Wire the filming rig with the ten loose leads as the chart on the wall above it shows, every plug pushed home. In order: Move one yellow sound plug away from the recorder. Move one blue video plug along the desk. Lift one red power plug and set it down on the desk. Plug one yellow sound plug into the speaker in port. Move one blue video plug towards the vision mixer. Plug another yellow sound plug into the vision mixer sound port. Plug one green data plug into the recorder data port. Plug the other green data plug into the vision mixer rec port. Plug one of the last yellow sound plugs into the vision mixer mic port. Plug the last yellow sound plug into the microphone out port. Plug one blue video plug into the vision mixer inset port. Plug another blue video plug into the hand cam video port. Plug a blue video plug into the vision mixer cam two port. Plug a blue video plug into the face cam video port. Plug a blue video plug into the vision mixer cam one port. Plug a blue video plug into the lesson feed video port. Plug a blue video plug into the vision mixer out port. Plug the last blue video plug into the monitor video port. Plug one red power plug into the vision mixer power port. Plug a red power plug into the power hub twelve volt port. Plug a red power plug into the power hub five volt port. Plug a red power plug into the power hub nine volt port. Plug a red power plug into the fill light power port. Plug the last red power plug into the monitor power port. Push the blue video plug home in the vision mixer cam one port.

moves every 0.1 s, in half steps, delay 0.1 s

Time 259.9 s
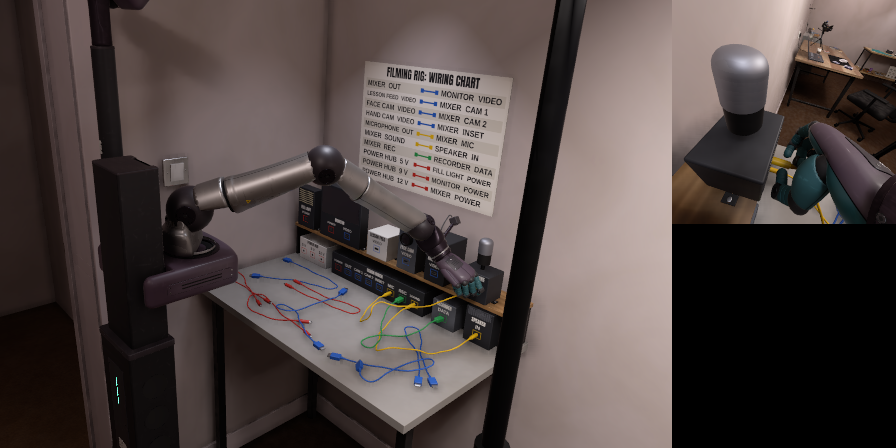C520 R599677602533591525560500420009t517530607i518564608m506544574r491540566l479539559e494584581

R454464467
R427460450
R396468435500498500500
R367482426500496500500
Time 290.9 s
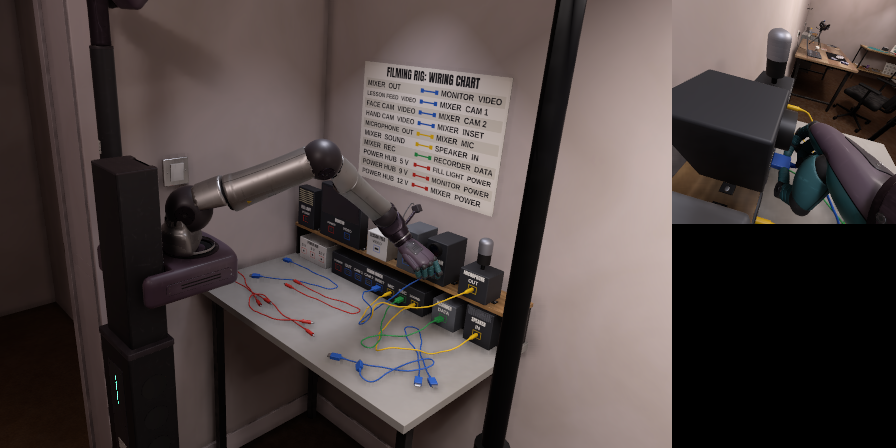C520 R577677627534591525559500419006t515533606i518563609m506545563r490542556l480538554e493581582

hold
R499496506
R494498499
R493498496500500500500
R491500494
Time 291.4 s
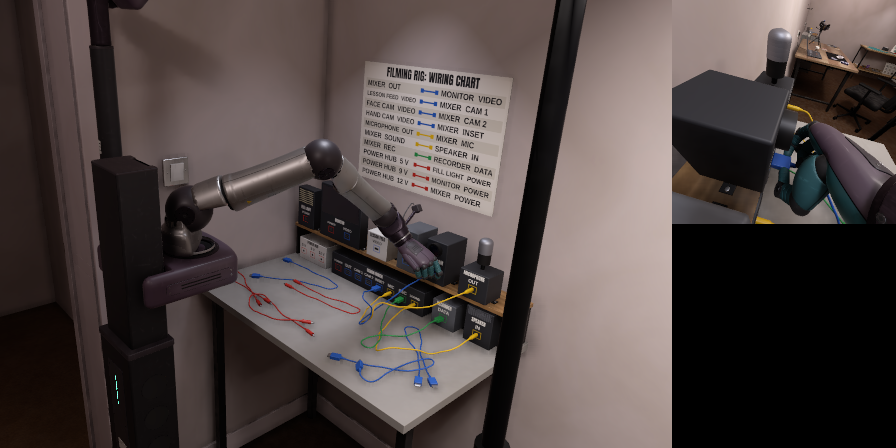C520 R577677627534591525559500419006t515533606i518563609m506545563r490542556l480538554e493581582

hold
hold
hold
hold
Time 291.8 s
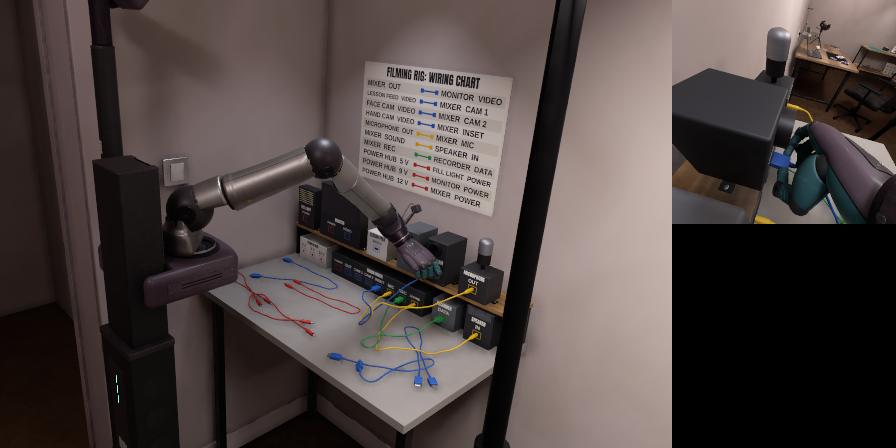C520 R576678627534591525559500420006t517533606i518563609m506545563r490542556l480538554e493580581

hold
hold
hold
hold
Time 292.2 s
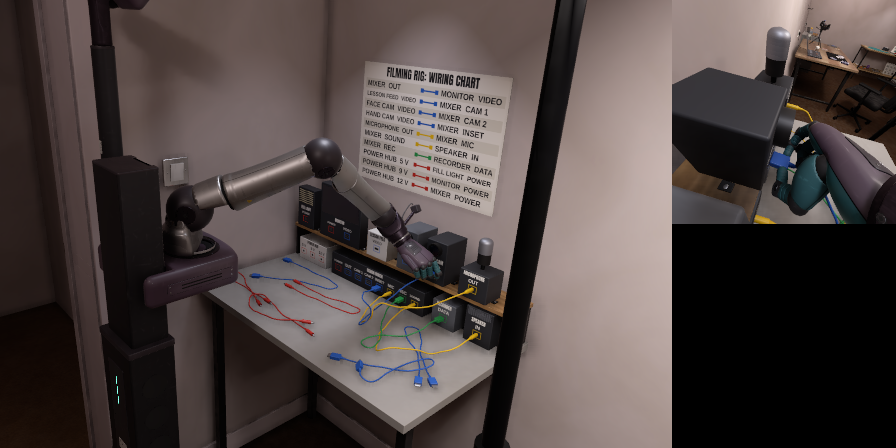C520 R576678627534591525559500420006t518533606i518563609m506545563r490542556l480538554e493580581

hold
hold
hold
Rt502515491i503482490l500500501
Rt500502499i500498499l500500501
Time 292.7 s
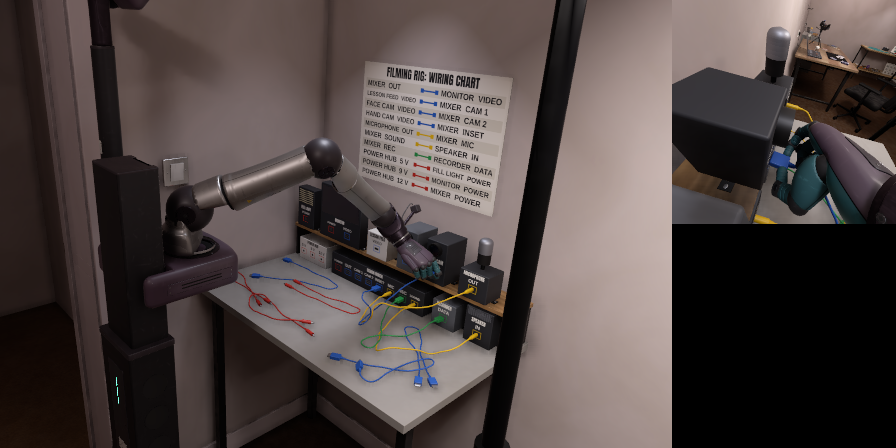C520 R576678627534591525559500420006t518533606i518563609m506545563r490542556l480538554e492580581

Rt500498500i500502500l501500500
Rt500495501i499505500l501500500
Rt500496501i499504500
Rt500498500
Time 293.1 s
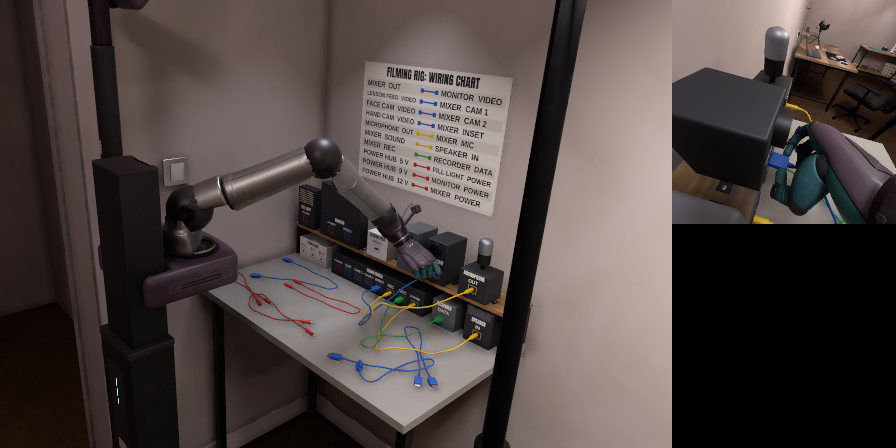C520 R576678627534591525559500419011t519529607i518566609m506545563r490542556l479538554e492580581

Rt499500499m500499504r500499502l500500501
Ri500499499m500498507r500498506l500500502
Rm500498507r500500505l500501504
Rm500500506r500499503
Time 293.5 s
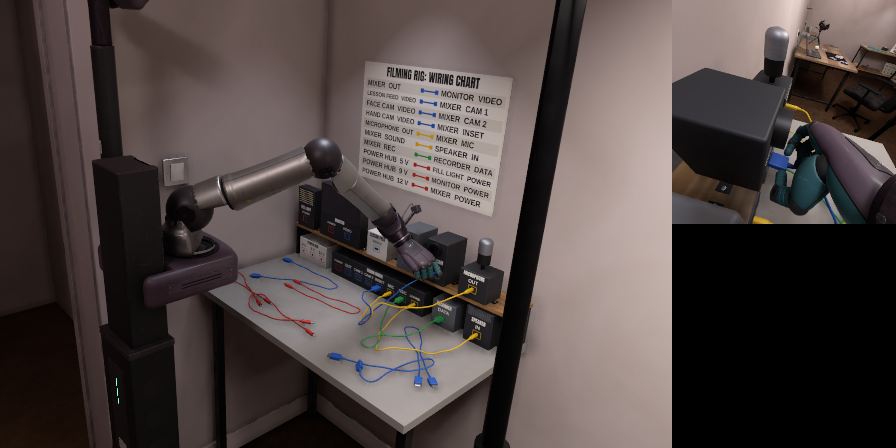C520 R576678627534591525559500419012t518528606i518567608m506543568r490541560l479538556e492580581

Rm500501505r500500502
Rr500500502l500500501
Rm500500502r500500502l500500501
Rr500500502
Rr500500502l501501501
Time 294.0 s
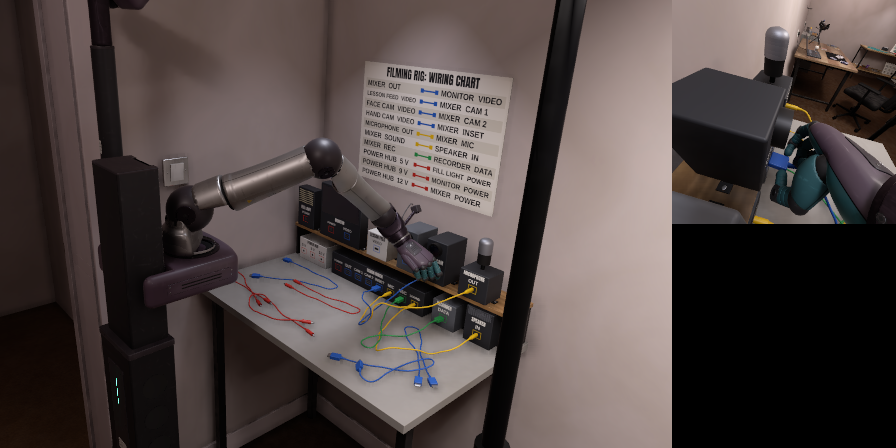C520 R576678627534591525559500419011t518529606i518566608m506544574r490541564l478538559e492580581

Rr500500502
hold
R498496500r500499501
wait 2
R495494497
R491488494
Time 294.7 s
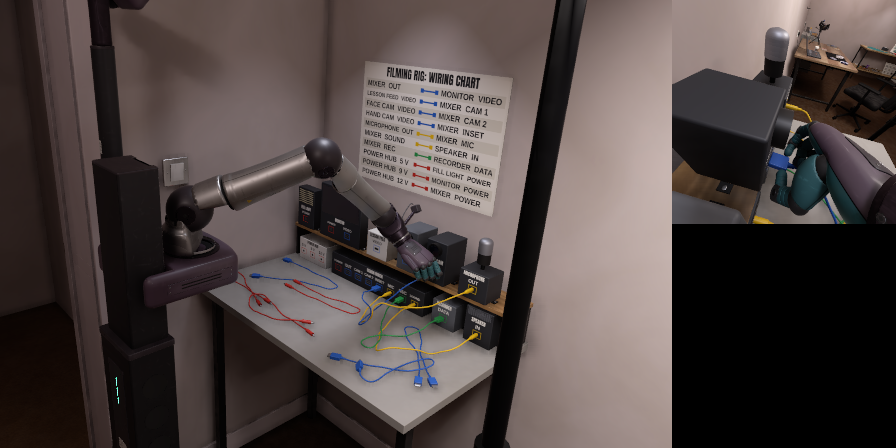C520 R576678627534591525559500419011t518529606i518566608m506543574r490540566l479539560e492580581

R481478485
R469468474500498500500
R447464453500494500500e470446452
R426466429500486500500e456430432
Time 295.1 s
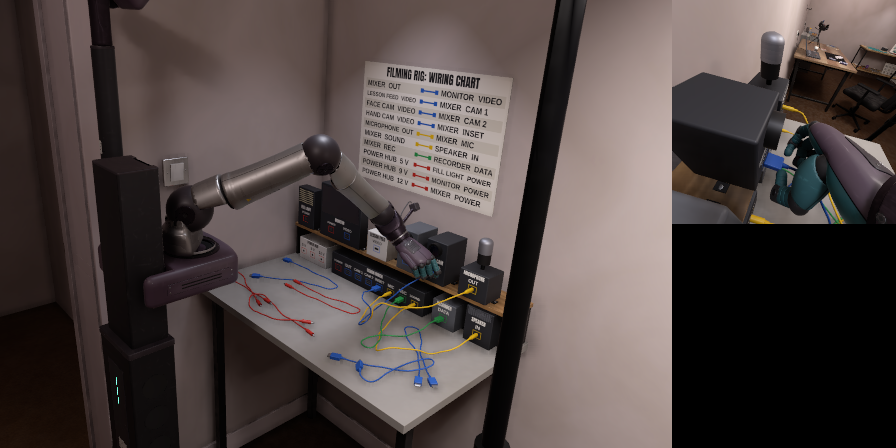C520 R574675625534591525559500419011t518529606i518566608m506543574r490540566l479539560e491577580

R401480407500476500500e442422413
R384496389500464500500e433420402
R374514380500454500500e427434390
R372528380500444502500e428454378
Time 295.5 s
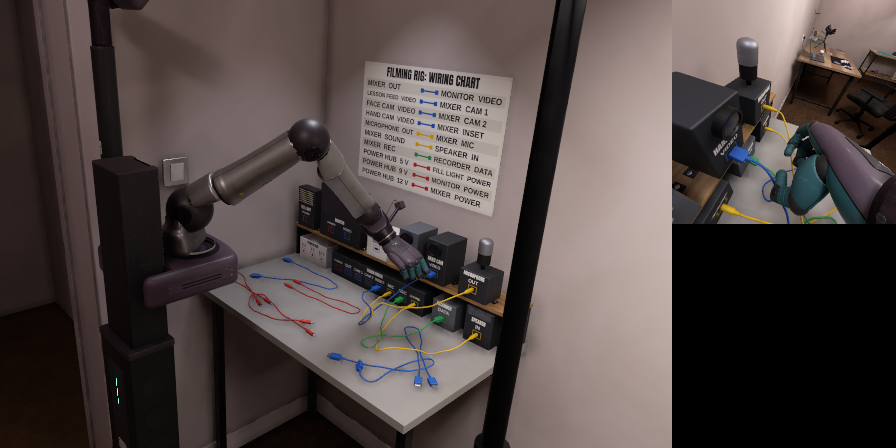C520 R561671613532591528567499426011t518529606i518566608m506543574r490540566l479539560e483565568

R382540392500432502500e432484361
R398546408500420502500e436516343
R418554427500406502500e439550330
R436558440500396502500e440582326
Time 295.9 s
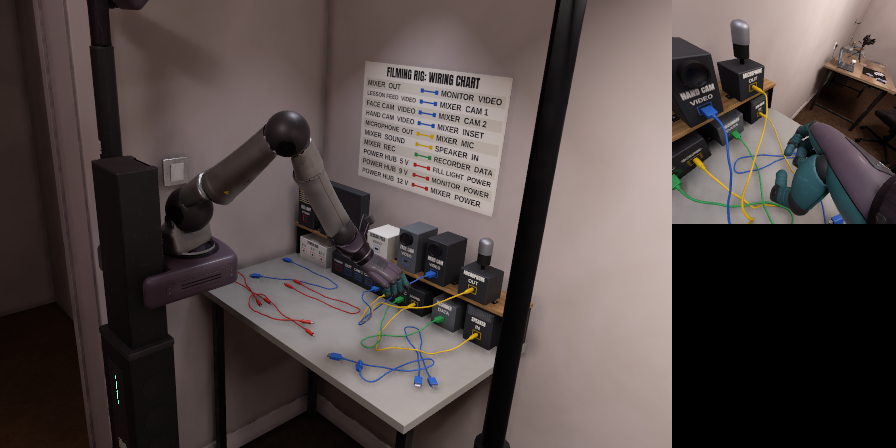C520 R543676596521591536588499452011t518528606i518566608m506543574r490540566l479539560e473561547

R446562448500388500500
R454564450500384500500
R459566449499384498500
R459566447499384498500
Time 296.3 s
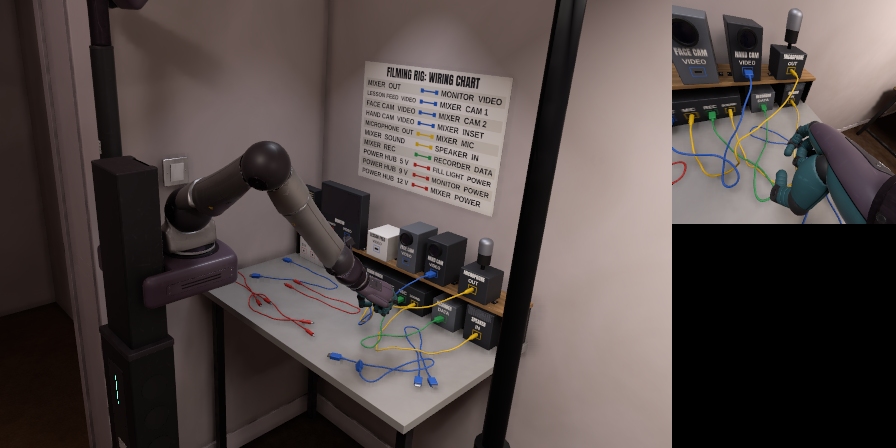C520 R533686588497591541600500507011t518528606i518566608m506543574r490540566l479539560e464574522

R455566446499384498500
R450566443500384498500
R444562442500390500500
R442558441500400500500
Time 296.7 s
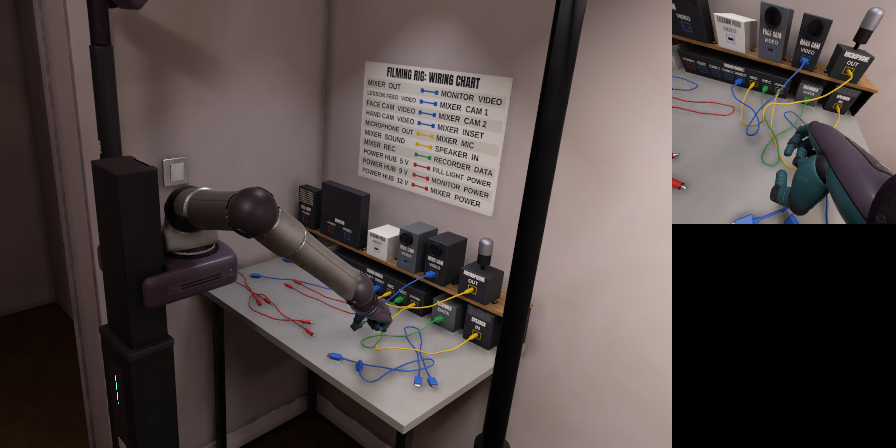C520 R525696580474592531577500564011t518528606i518566608m506543574r490540566l479539560e460594510

R450544451500422500500
R461532464500442500500
R476518480500466500500
hold
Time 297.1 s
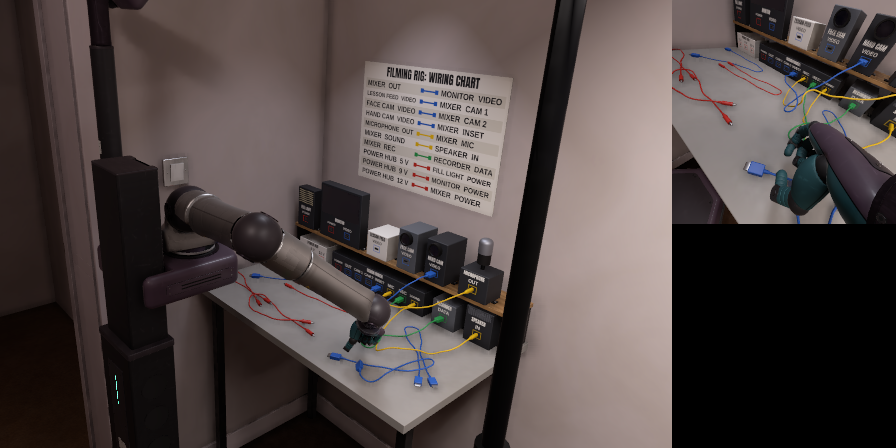C520 R516704571463592516540500592011t518528606i518566608m506543574r490540566l479539560e463604509

hold
hold
R498500500
hold
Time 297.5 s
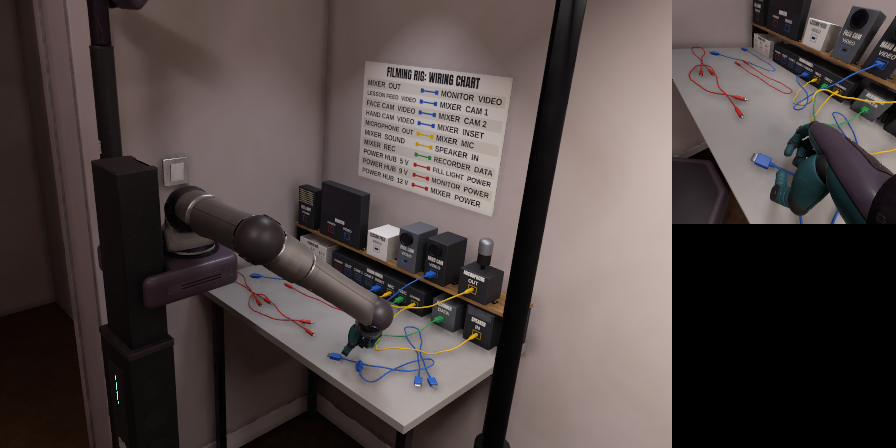C520 R515705570462592513533500594011t518528606i518566608m506543574r490540566l479539560e464606509

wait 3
R500500502
hold
hold
R492504506t499495500i499504500
R487510511
R477524521500498500500
R469534528
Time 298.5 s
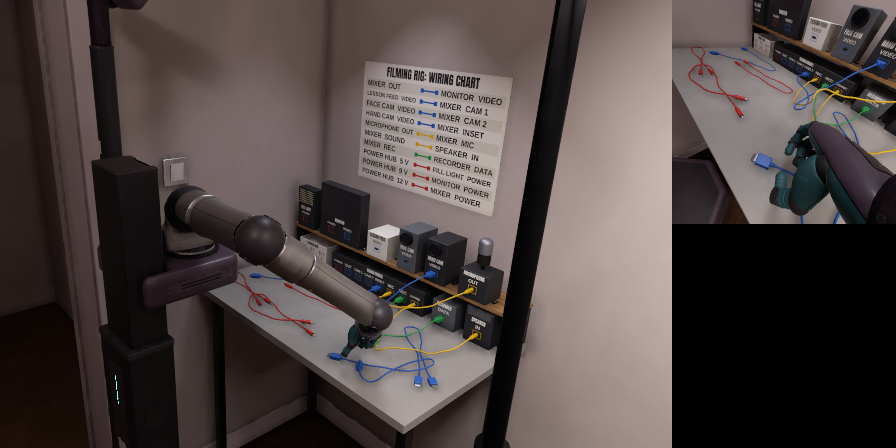C520 R514706570462592513533500594016t517525606i517569608m506543574r490540566l479539560e464606509

R466542529
R469544526
R479540518
R487534511
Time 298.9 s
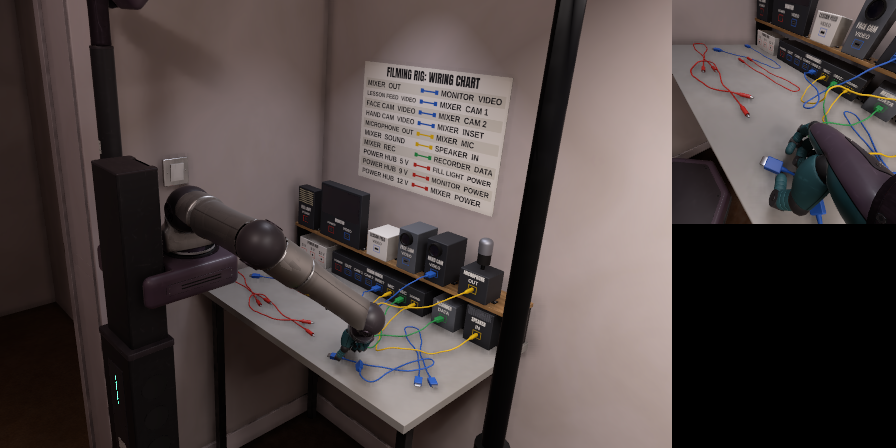C520 R510712575462591513532500595018t517524606i517570608m506543574r490540566l479539560e465610510

R495526505
R498518501500500500500
R498510501
hold
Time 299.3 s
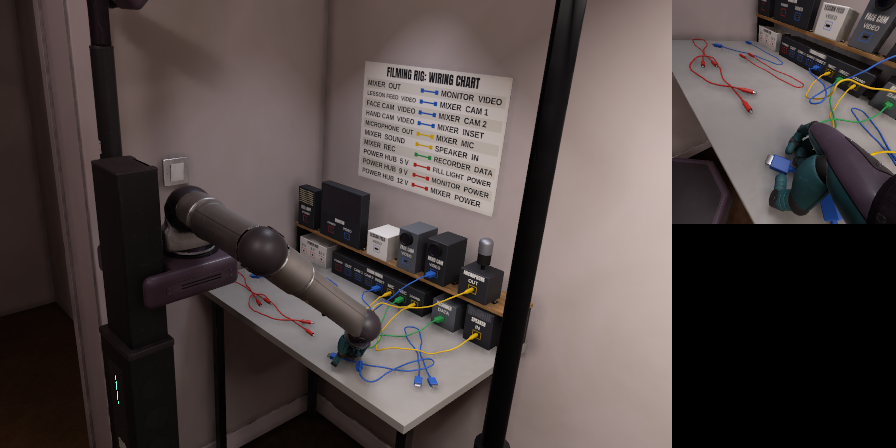C520 R509716575462591513532500595018t517524606i517570608m506543574r490540566l479539560e465612510

hold
hold
Rt501505500i501495500
R498502500
Ri501495500
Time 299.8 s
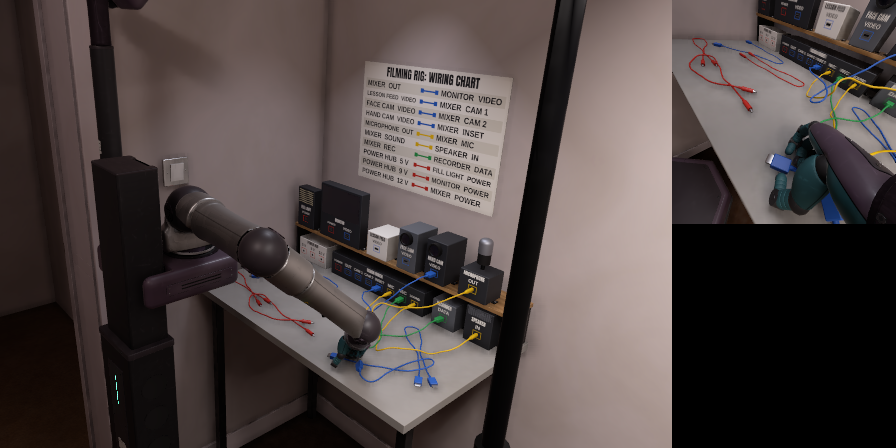C520 R509717575462591513532500595015t517526606i517568608m506543574r490540566l479539560e465612510

R498502501i500495500
R498502501i500495500
Rt499502500i500495500
R498504501t500503500i501495500
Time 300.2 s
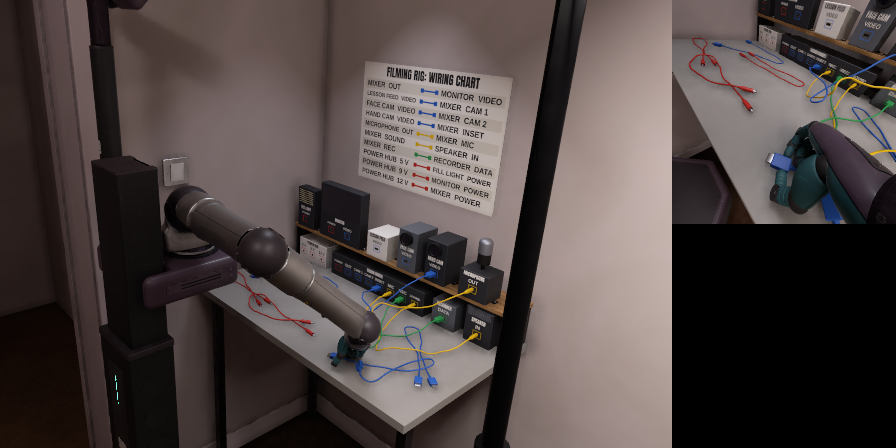C520 R509717575462591513532500595009t518529606i518562608m506543574r490540566l479539560e465612510

Rt500504499i501496498
Rt501515493i503486492m500500498r500501498l500500498
R498502501t503525486i505478484m500500497r500500497
R498502501t503527483i505475481m500500497l501500497
Rt503529482i505473480m500500497r500500497
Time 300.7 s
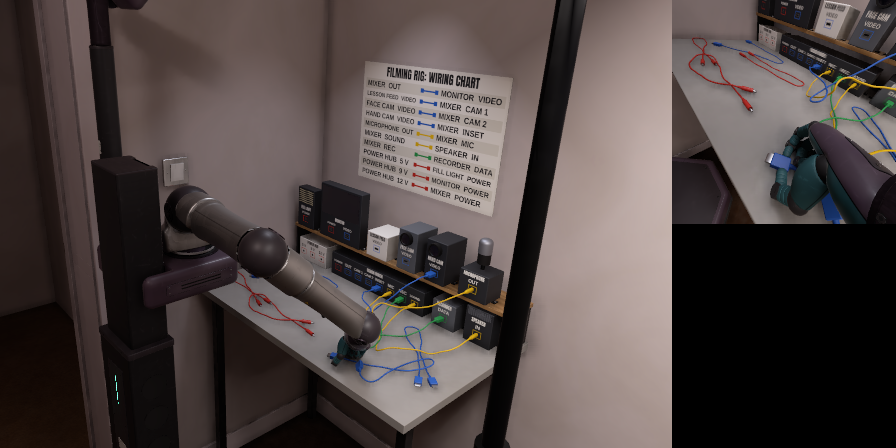C520 R509717575462591513532500595007t518531606i519561608m506543572r490540564l479539558e465613510

Rm500500497r500500497l501501497
Rm500500497
Rm500500497r500500497l500500498
Ri506472479m500500497l500500498
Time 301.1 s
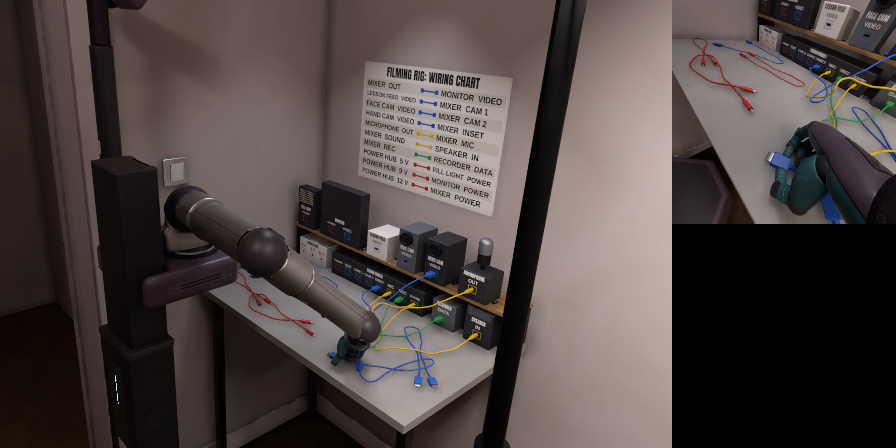C520 R509717575462591513532500595006t519531607i518562608m506544568r490540561l479540555e465613510

hold
Rm500500497r500501498l500501498
hold
Rm500501498l501498501
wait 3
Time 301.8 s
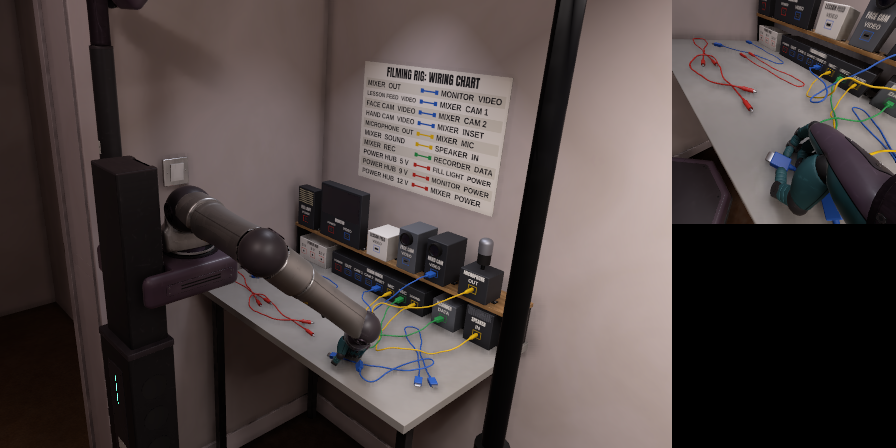C520 R509717575462591513532500595007t519531607i518562608m506544563r490541558l479538554e465613510

hold
Rl501500501
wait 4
R500496502
R500482502
R508454500500502502500
R519422498501506504500
R536388496504512509500
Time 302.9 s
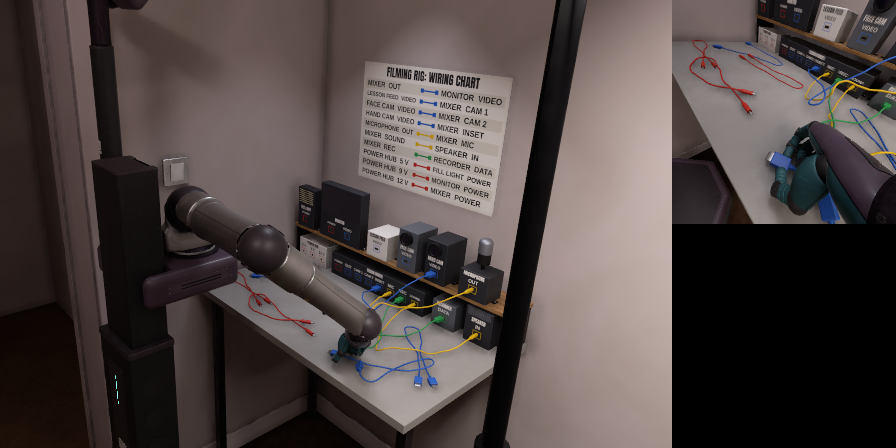C520 R509714575461591513533500595006t519532607i518562608m506544563r490541558l480538554e465611510

R553362494506518512500
R568342491505526514500
R576330491506530512500e487416511
R580324492506534510500e483416512
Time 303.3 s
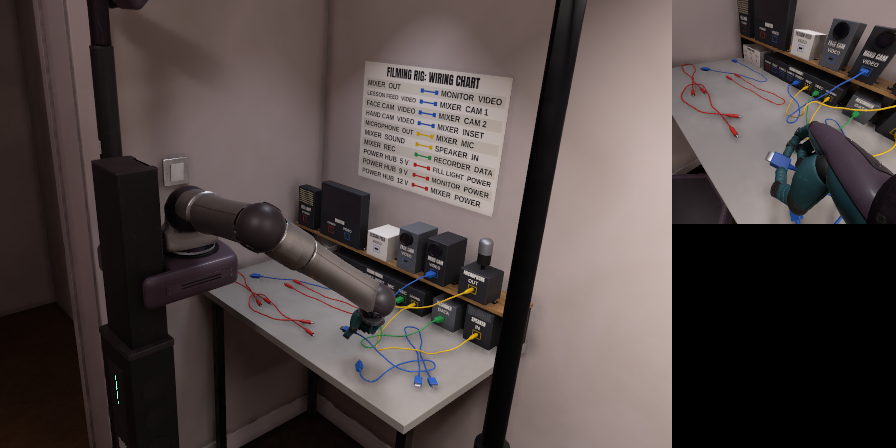C520 R518693574458589519542500591006t519532607i518562609m506544563r490541558l480538554e464599511

R580324492504538507500e478414515
R580322492503540505500e477410521
R578322492501542502500e476410525
R574320493500542500500
